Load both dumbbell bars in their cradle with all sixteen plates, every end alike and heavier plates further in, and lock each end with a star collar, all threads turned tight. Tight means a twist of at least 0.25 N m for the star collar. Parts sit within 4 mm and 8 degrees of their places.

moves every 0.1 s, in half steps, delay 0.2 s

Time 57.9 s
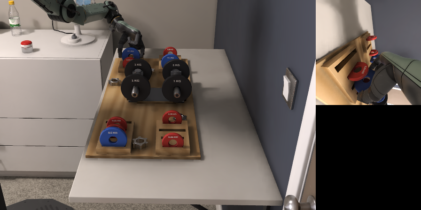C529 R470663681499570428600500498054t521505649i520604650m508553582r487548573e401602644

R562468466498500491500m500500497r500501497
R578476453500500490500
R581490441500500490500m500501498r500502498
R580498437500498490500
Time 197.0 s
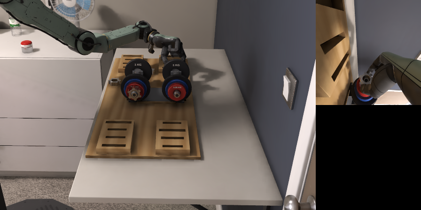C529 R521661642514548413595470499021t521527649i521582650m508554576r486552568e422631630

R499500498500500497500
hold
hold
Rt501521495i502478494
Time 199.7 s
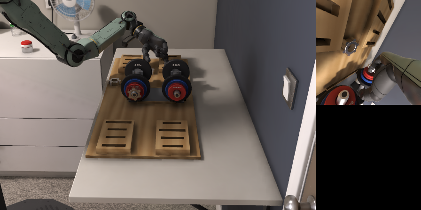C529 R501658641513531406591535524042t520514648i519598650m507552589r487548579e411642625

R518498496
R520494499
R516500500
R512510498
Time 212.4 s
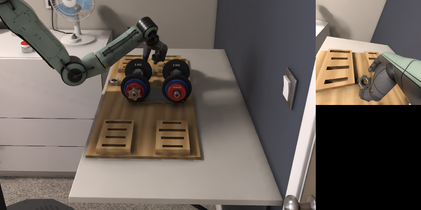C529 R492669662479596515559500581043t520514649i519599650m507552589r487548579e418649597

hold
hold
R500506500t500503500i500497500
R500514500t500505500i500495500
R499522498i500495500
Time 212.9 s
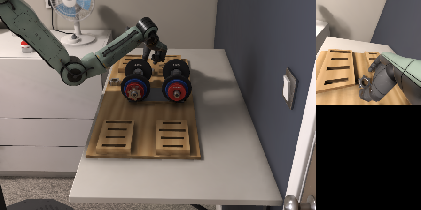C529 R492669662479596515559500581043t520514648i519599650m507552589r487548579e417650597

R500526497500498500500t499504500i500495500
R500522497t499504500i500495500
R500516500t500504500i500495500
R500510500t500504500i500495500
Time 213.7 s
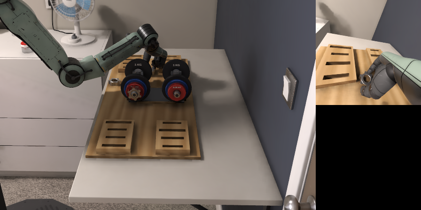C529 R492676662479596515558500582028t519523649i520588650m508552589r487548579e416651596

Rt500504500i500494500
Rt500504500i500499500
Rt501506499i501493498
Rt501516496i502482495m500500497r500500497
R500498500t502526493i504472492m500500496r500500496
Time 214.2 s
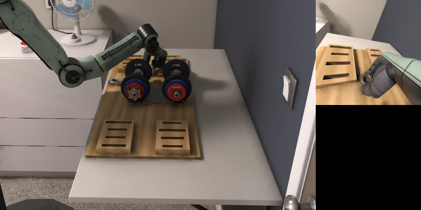C529 R492676662479596515558500582023t519526649i520584651m508552589r487548579e416651596

R500488500t503529492i505472491
R500478500499500498500t502522495i503479494m500500496r500500497
R500478500495502497500t502514497i502487497m500500496r500500497
R500480500492504496500t502512497i501489497r500500497
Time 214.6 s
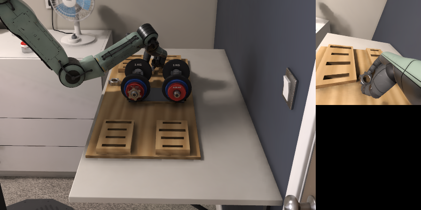C529 R492675662478596515558500582020t519527648i520582650m508552585r487548576e416651596

R499484498486506496500t502516497i502486497m500500496r500501497
R499486498482508494500t502519496i503482496r500501497
R497488500481508492500t502521495i503479494m500500496r500501497
R497490500480508491500t502524494i503476493m500501497r500501497
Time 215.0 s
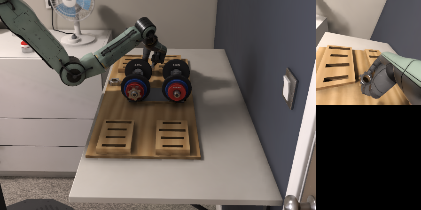C529 R492671661482598509560504580021t520527648i520582650m508552581r487549572e416650598

R497490500477508490500t503526493i504473491
R497490500475508491500t503528492i505472491m500502498r499501498
R496492498475510491500r499502499
R496494498476510489500
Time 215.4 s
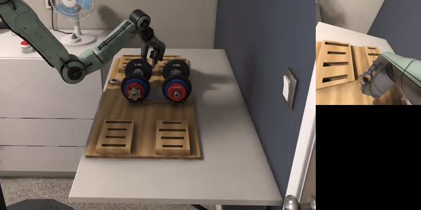C529 R492669660489599495566512574021t520528648i520582650m508553577r487550568e415649602

R496494498474510490500
R494494499474510490500
R493494498473510488500
R493494498471510490500
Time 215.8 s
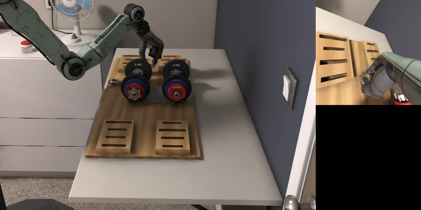C529 R492668659494598479572519567021t520528648i521582650m508554575r486552567e414648608

R493496498470512488500
R493496498470512488500
R493496498470512488500
R492496496467512488500
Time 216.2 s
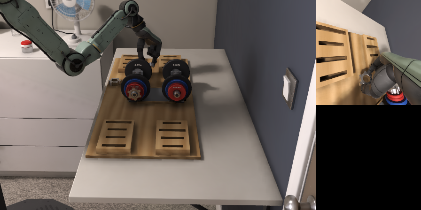C529 R491666657500590457580526554021t520528648i521582650m508554575r486552567e412647614

R492498496467512488500
R492498496469512486500
R493498495469512486500
R493498495470512488500
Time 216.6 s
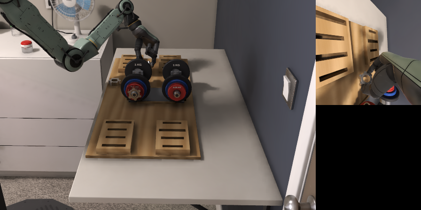C529 R489665656502577436587530539021t520528648i521582650m508554575r486552567e410645621

R492500493471512490500
R492500493471512490500
R492498493473510488500
R492498493474508490500
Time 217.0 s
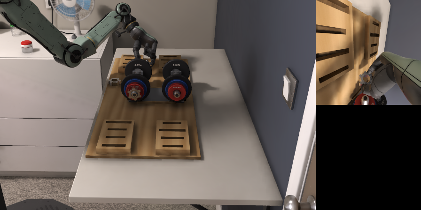C529 R487664653501560420593528523021t520528648i521582650m508554575r486552567e408643626

R493500491475510491500
R493500491477510490500
R493498491480508491500
R493498491481508492500
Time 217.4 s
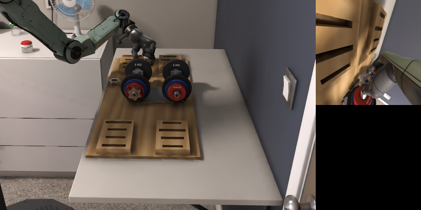C529 R486663651498543410597524510021t520528648i521582650m508554575r486552567e407640630

R493498491482506494500
R491498489485506494500
R490496487492504496500
R490494487
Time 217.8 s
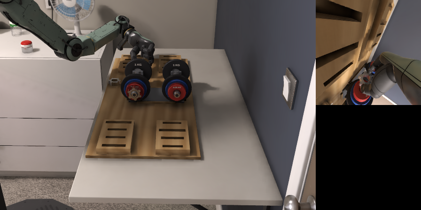C529 R484663649495531405598519502021t520528648i521582650m508554575r486552567e407639633

R493496491
hold
Rt504528492
hold
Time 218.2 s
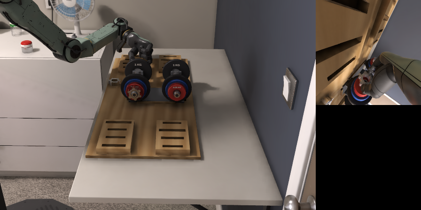C529 R482662646494526404599517499021t520528648i521582650m508554575r486552567e406640631

hold
R499498498
hold
hold
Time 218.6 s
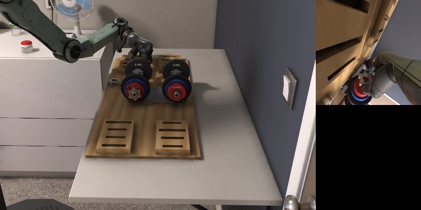C529 R482662646494526404598517499021t521528648i521582650m508554575r486552567e406640631

R501496494
R498494488
R498496484
R499498483
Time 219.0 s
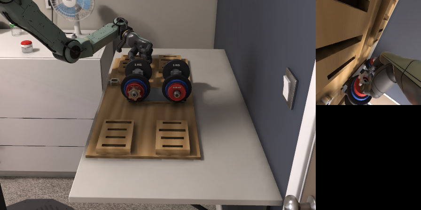C529 R482661646494526404598517499021t521528648i521582650m508554575r486552567e406641631

R500500490499500496500
R499500496498500488500
R498500497499500483500
R498500497499500480500
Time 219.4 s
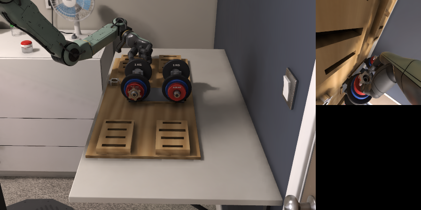C529 R482661643495526404599516499021t521528648i521582650m508554575r486552567e405643629

R498500497499500483500
R498500497498500488500
R499500496499500493500
hold
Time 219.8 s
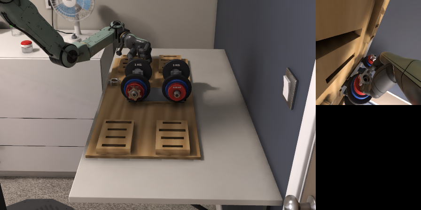C529 R482661643498526403600504499021t521528648i521582650m508554575r486552567e403644628

hold
R500500497t501514497i501486496
R499500498t500499500i500499500
R500500500i500501500
R500498500
R497490502500498503500t500500499i500501500
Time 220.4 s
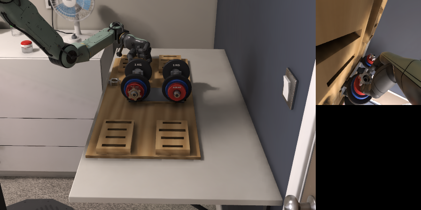C529 R481661643499526403600500499023t521527648i521584650m508554575r486552567e402645627

R492478503499496506500t500499500
R480462503499492508500t499496500i500504500m500500501r500500501
R465450505497488510500t498493500i499507499m500499506r500498505
R448460503497486512500t499491500i499511499m500499507r500499506
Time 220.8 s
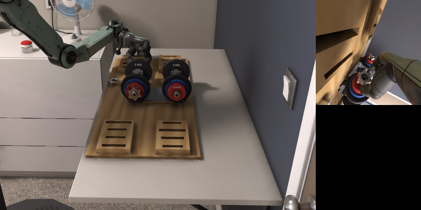C529 R481657644500525403600503501028t522524648i521587651m508554575r486552567e402645627

R439478500496486514500t499491500i499512499m500500507r500499506
R438500496496486514500t499495500i499506500m500500507r501499506
R444520494496486514500i499501500m500499506r501498505
R456534489496488514500i500498500m500499505r500498504
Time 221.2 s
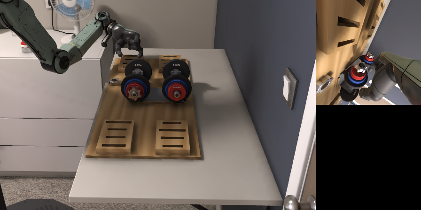C529 R471650644508525403599511511041t520516648i520598650m508553582r486551573e395650624

R472542487497490512500
R491532489499494508500
R507516492498496504500r500500501
R516508495
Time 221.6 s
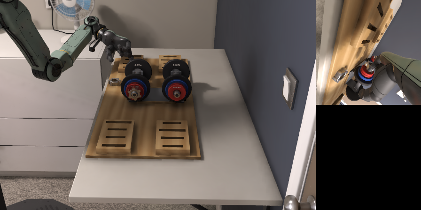C529 R461657642516524404595521521044t519513648i520599650m508552589r486548579e387655616

R519504498
R514506499
R510514497i499508501
R515524496i499511501
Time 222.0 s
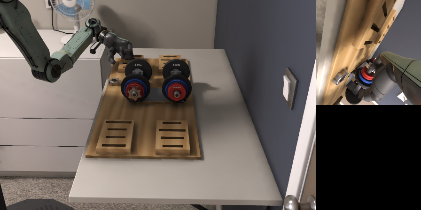C529 R463659641517523404595523523040t519513648i520591649m508553589r486548580e387656615

R522526495i498512501
R535522495i498514500
R545514495i497515499
R547502495i497511499
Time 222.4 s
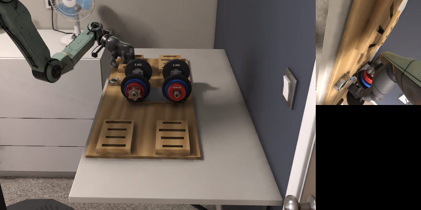C529 R466664641517523404594524523040t519513648i521593650m508553589r486548580e388656614

R544486498
R533474499
R522464498502500499500i499500500
R507458499i500496500
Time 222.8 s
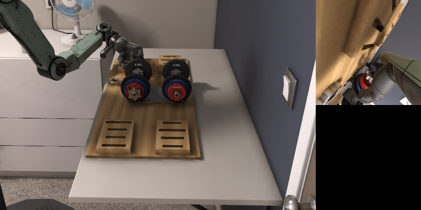C529 R476664640517523404595524522047t519513648i518607650m508553589r486548580e392654616

R492460499i501494500
R479466499i501494500
R469474499i501494500
R460488498i501494500
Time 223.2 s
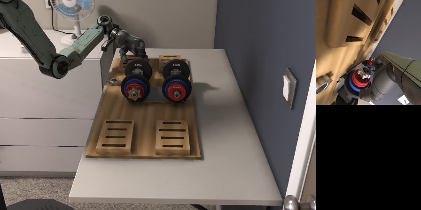C529 R477656640517524404595523522046t519513648i518604650m508553589r486548580e394653618

R458500498i501494500
R460516498i502493500
R468532498i503494501
R483544498
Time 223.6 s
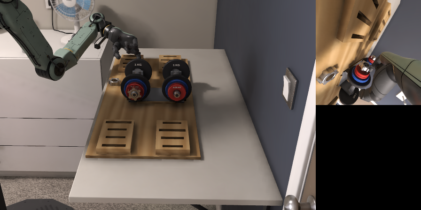C529 R468653640517524404595522523044t519513648i518599649m508553589r486548580e390654617

R496544498i501501501
R500526497
R502508499i500505500
Ri500505500
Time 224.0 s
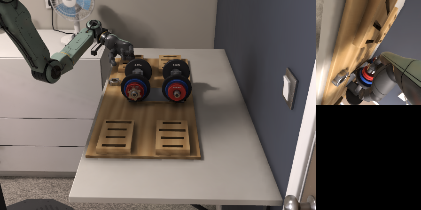C529 R464660639517523404595523522041t519513648i520593650m508553589r486548580e387656614

Ri500506499
R503502500
R513512500i499506499
R524524499i499507500
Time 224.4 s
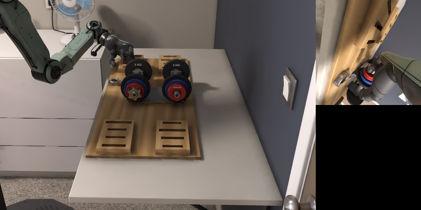C529 R464661639517523404595523522041t519513648i520595650m508553589r486548580e387656613

R537522499
R546510497i498509500
R546494497i498508500
R539478497
